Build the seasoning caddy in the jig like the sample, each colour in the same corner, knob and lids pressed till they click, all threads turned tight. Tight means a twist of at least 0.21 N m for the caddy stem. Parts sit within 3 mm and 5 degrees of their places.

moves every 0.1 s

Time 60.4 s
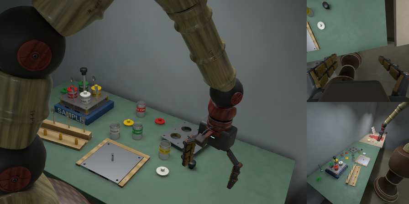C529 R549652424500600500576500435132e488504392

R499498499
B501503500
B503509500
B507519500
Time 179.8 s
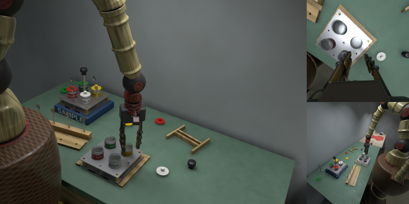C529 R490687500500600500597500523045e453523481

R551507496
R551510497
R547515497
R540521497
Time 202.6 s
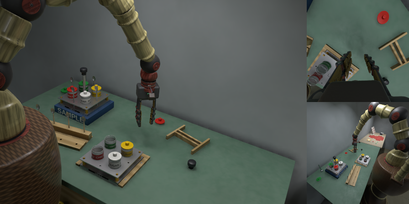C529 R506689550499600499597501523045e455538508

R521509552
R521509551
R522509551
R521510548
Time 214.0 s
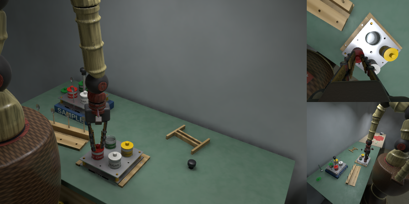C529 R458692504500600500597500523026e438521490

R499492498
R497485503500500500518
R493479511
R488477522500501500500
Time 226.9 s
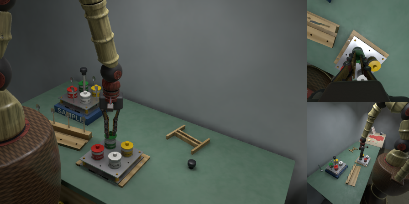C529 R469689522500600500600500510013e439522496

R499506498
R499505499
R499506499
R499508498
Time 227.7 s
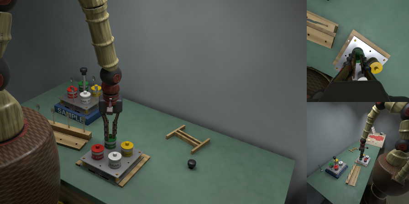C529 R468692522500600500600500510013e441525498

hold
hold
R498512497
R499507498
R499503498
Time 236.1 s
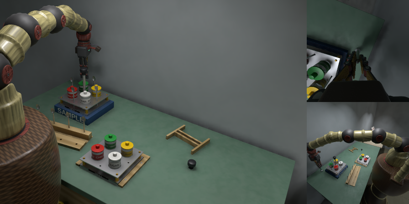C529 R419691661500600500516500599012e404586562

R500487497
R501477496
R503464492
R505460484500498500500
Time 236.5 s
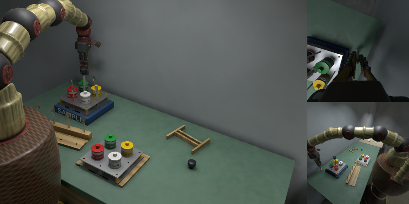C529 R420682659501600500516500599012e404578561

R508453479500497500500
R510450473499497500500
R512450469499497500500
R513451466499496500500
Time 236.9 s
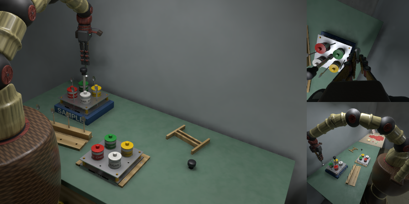C529 R423665650501600501512499599011e405555553

R514452465499495501500
R514452465499495500500
R515453464499496500500
R515454463499496500500
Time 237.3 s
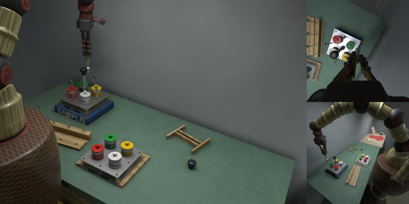C529 R428644634500600501505499600011e407534540

R515455463499496500500
R515457462499496500500
R517464459499496500500
R519473455499495500500
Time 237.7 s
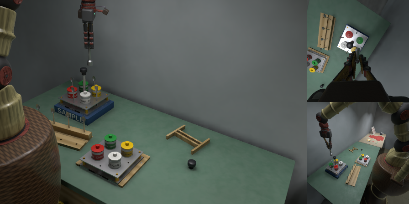C529 R434629618500600501499499600011e408518526

R520486451499495500500
R521494450499496500500
R521504448499496500500
R522509448499496500500
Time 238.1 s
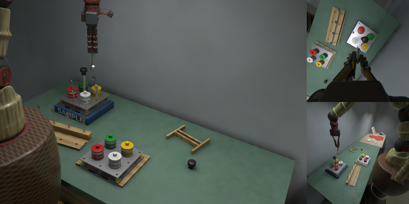C529 R441629597500600501493499600011e409508512

R522513446499495500500
R522513446499495499500
R521514446499496499500
R521515446499496500500
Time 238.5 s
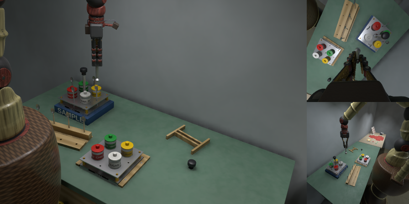C529 R448635575500600501487499599011e411503500

R521515447499496500500
R522515447499496500500
R522514447499496499500
R522514447500496499500
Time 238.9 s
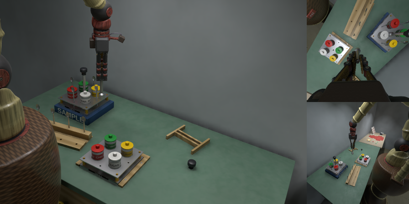C529 R456642554500600500481500598011e413501491

R521515447500495499500
R521515446499495500500
R522515446499496500500
R522514447499496499500
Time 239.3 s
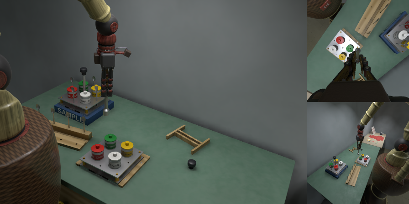C529 R463649532499600501475499597011e416500482

R522515447499496499500
R521514448499496499500
R518512456499496499500
R514509465499497499500
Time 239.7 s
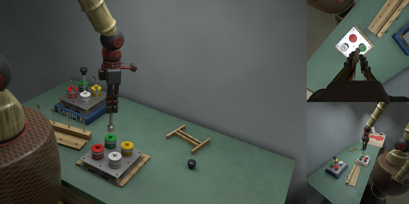C529 R469654514500600501470499595011e420501476

R510506476
R506503485499499500500
R502501493
hold
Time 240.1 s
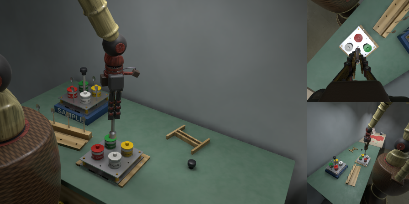C529 R472657507500600500468500595011e422502474

R500498499
hold
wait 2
R499499500
R499499501
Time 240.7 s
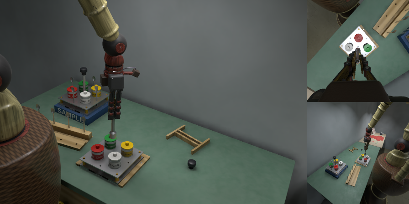C529 R472657507500600500468500595011e422502474

hold
hold
hold
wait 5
R499507499
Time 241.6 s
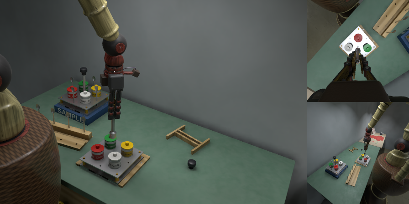C529 R472657507500600500468500595011e422502474

R499516499
R499526499
R501530500
R500531499
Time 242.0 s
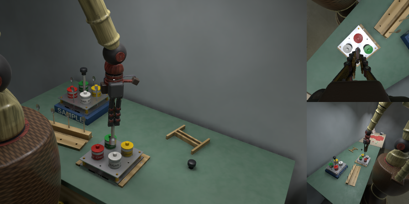C529 R472665507499600499468500595011e429507479

R499528498
R499520498501500499500
R499513498
R499507499
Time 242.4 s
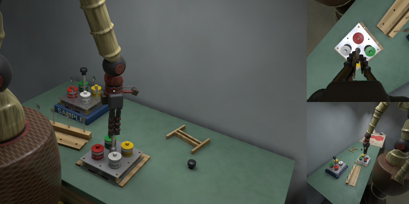C529 R472676507500600500468500595011e434513482

R499506499
R499506500
R500505500
R500504499
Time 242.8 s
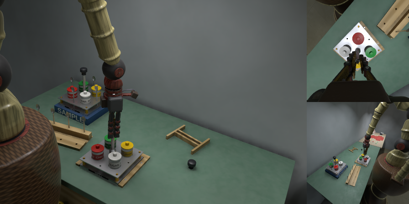C529 R472679507500600500468500595011e436515484

R499502498
hold
hold
R500502499500523500500
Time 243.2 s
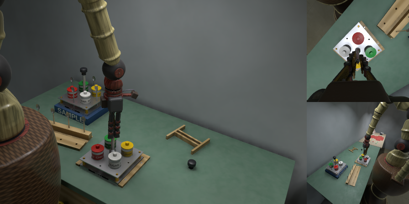C529 R472679508500600500468500595011e436515484

R500502499500546500500
R500502499500558500500
R500502499500559500500
R500502499501559500500
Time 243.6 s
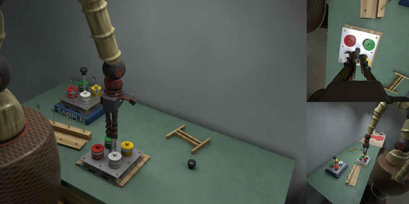C529 R472679508500600500538500593011e437515484

R500502498501559500500
R500502499501560500500
R500502499500560500500
R499502498501559500500
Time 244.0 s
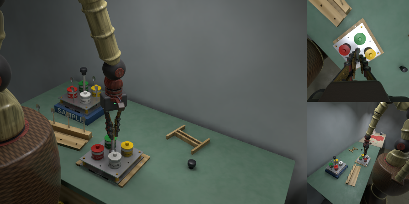C529 R472679507500600500594500535011e437515484

R499501498501559500500
R499501499501560500500
R499501499500560500500
R499501498501559500500
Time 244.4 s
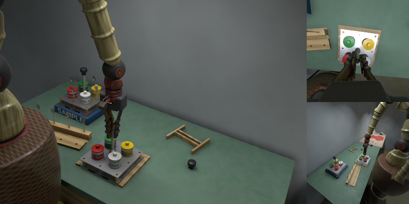C529 R472679507500600500593500464011e437515484

R499501498501559500500
R499501499501559500500
R499501499501560500500
R499501499501560500500
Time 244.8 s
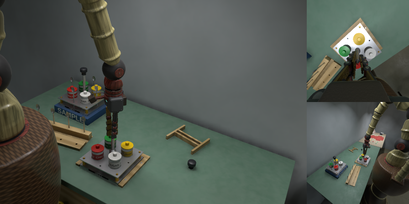C529 R472679507500600500527499404011e437515484

R499500499501559500500
R499500499501559500500
R499500499501559500500
R499500499501560500500
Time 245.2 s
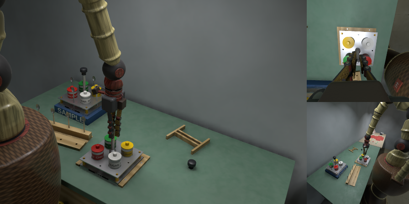C529 R472679507500600499447499415011e437515484

R499500499501560500500
R499500499501559500500
R499500499501559500500
R499500499501560500500
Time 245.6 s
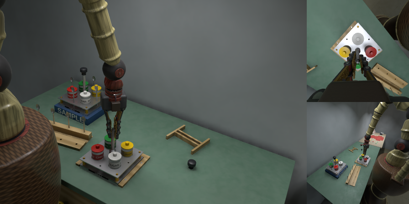C529 R472680507500600500402500481011e437515484

R499500499501560500511
R500500499500559500500
R500500499500555500500
R499499499500536499500
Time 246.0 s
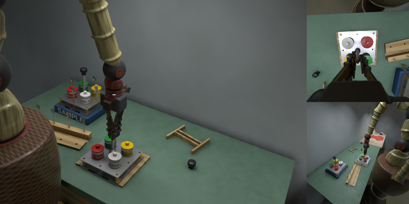C529 R472680507499600500419500559015e437515485

R499498499500515499500
R499498499
hold
hold
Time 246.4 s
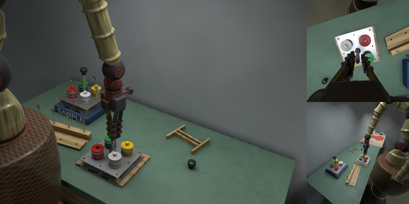C529 R472680507500600500427500569022e437515485

hold
R499498499500477500500
R499498499500454500500
R499499499500442500500
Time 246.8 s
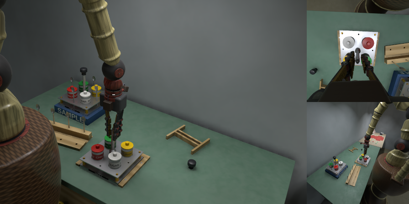C529 R472680507500600500406500534022e437515485

R500499498500441500500
R500499498500441500500
R500498499500441500500
R499498499500441500500
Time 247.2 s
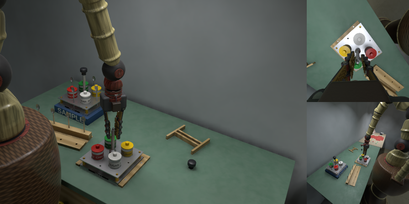C529 R472680507500600500411500453022e437515484

R499498499500441500500
R500499499500441500500
R500499499500441500500
R500499499500441500500
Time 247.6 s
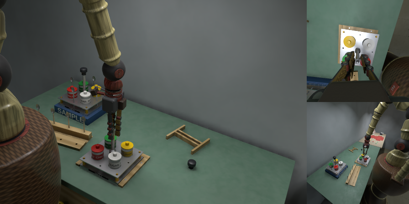C529 R472680507500600500475500403022e437515484

R500498499500441500500
R500498499500441500500
R500498499500441499500
R500499499500441499500
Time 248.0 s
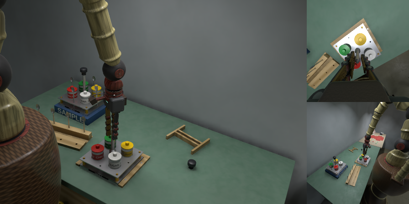C529 R472680507500600500555500416022e437515484

R499499500500441500500
R499499500499441500500
R500498500500441500500
R500498499500441500500
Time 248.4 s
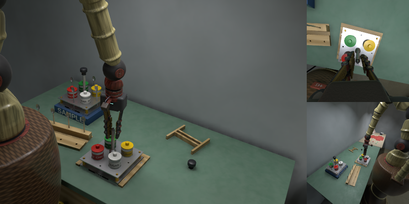C529 R472680507500600500597500474023e437515484

R500498499500441499500
R499499499500441499500
R498499499500441500500
R499499499500441500500
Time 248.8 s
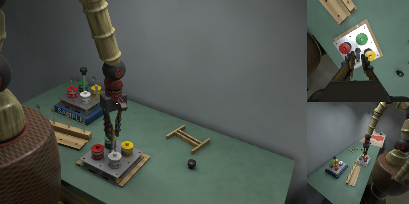C529 R472680507500600500578500563023e437515484

R500498500500441500500
R499498500500441499500
R499498499500441499478
R499499499500441500500
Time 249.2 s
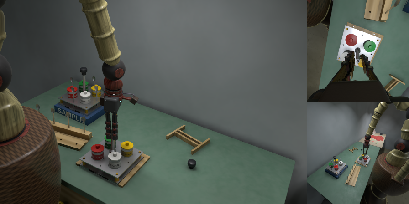C529 R472679507500600500506500600022e437515484

R499499499500445500500
R499499499500464500500
hold
hold
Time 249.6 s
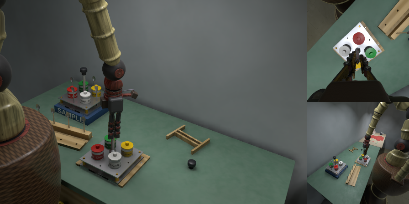C529 R472680508500600500464500593013e437515484

hold
R499498499500500500500
hold
hold
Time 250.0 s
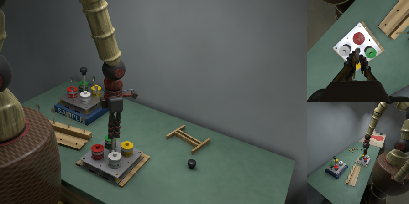C529 R472680508500600500464500593012e437515484

hold
hold
hold
hold
R499497499500523500500
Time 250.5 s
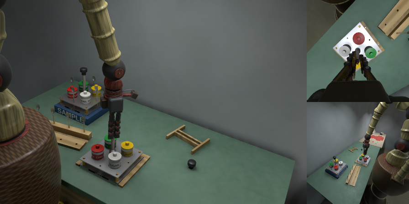C529 R472680507500600500464500593011e437515484

R499498499500546500500
R500498499500558500500
R500498499500559500500
R499498499500559500500
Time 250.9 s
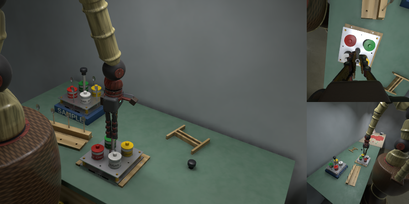C529 R472680508500600500535500594011e437515484

R499498499500559500500
R499498498501559500500
R499498498501559500500
R499498498501559500500
